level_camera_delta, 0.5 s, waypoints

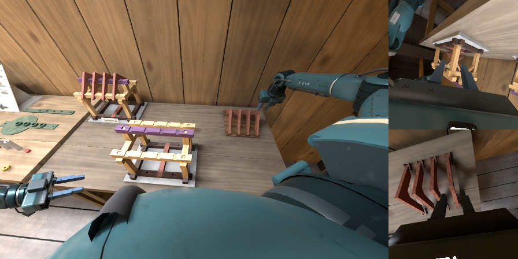R 388 465 580, 3 97 25, 100 -1 -8, 32. L -421 487 171, 83 41 39, -42 0 91, 38. Base. Head -25 48. Camera 619, 0 74 67, 100 0 0

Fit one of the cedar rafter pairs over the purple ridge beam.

R498554521501500501500 L500500500 B500500500 E500500
